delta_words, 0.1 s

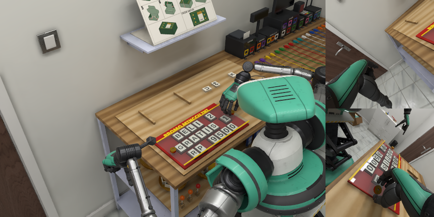R 293 1002 1241, -1 100 0, -75 -1 -66, 34, tips 15 23 124, 21 72 125, 4 73 125, -13 72 121, -27 75 109. L -193 916 793, 0 100 -1, 63 0 -77, 72, tips 15 12 123, 15 -106 124, 6 -44 74, -10 -40 66, -21 -39 60. Base. Camera 1898, -3 62 79, 100 5 0

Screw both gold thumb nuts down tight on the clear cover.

R down 3 open 2t500499500i500501500m500500499r500500500l500500500 L right 0 close 1t500500500i500500500m500500500r500500500l500500500 B500500500
